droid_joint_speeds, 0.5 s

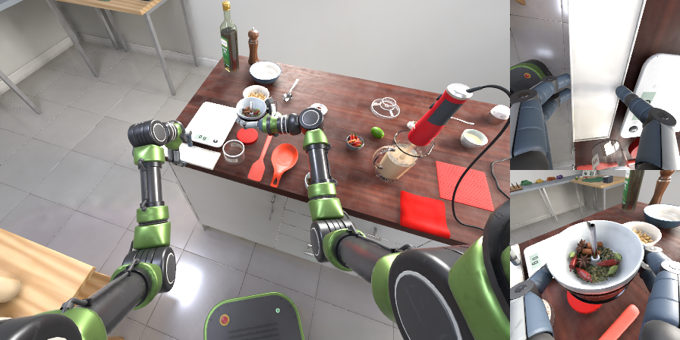R joints 4 21 88 70 -81 36, 738 -96 105, 82 45 -35, 48 -88 0, 99, tips 0 -57 145, 12 59 146, -12 58 147. L joints -1 20 96 20 -71 156, 669 164 16, 16 -7 -99, 88 -44 17, 62, tips 0 39 145, 12 -40 147, -12 -40 147. Torso joints 633. Base. Head -9 56. Camera 105 -11 696, 55 -8 -83, -15 -99 0

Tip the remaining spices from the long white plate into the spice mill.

[0.00, 0.00, 0.00, 0.00, 0.00, 0.00, 0.33, 0.000, 0.000, 0.000, 0.000, 0.000, 0.000, 0.000, 0.000, 0.000, 0.00, 0.00, 0.00, 0.00, 0.00, 0.00, 0.40, 0.000, 0.019, 0.000, 0.000, -0.009, 0.000, 0.000, -0.009, 0.000, 0.000, 0.000, 0.000, 0.000, 0.00, 0.00]
